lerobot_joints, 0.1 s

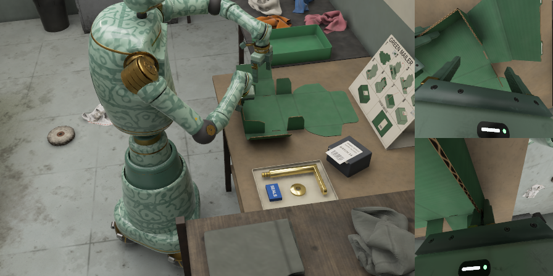R joints 44 11 -57 94 81 -96 -2, 422 57 44, 0 47 -88, -100 -3 -2, 3. L joints 86 31 -89 87 111 -102 52, 528 155 127, 3 1 -100, 60 80 3, 100. Torso joints 337. Base. Camera 311 -1563 1282, -2 75 -66, 100 -3 -6
{"right_j1.pos": 44.3, "right_j2.pos": 10.9, "right_j3.pos": -57.4, "right_j4.pos": 93.6, "right_j5.pos": 80.5, "right_j6.pos": -96.1, "right_j7.pos": -2.3, "right_grip.pos": 2, "left_j1.pos": 86.0, "left_j2.pos": 31.1, "left_j3.pos": -88.7, "left_j4.pos": 87.4, "left_j5.pos": 110.8, "left_j6.pos": -102.0, "left_j7.pos": 51.6, "left_grip.pos": 91, "t1.pos": 336.8, "forward.pos": 0.0, "left.pos": 0.0, "turn_left.pos": 0.0}

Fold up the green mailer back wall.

{"right_j1.pos": 43.6, "right_j2.pos": 10.6, "right_j3.pos": -57.5, "right_j4.pos": 92.2, "right_j5.pos": 79.9, "right_j6.pos": -95.3, "right_j7.pos": -2.8, "right_grip.pos": 0, "left_j1.pos": 84.2, "left_j2.pos": 28.4, "left_j3.pos": -85.1, "left_j4.pos": 80.4, "left_j5.pos": 107.0, "left_j6.pos": -101.7, "left_j7.pos": 29.7, "left_grip.pos": 91, "t1.pos": 336.2, "forward.pos": 0.1, "left.pos": 0.0, "turn_left.pos": 0.0}
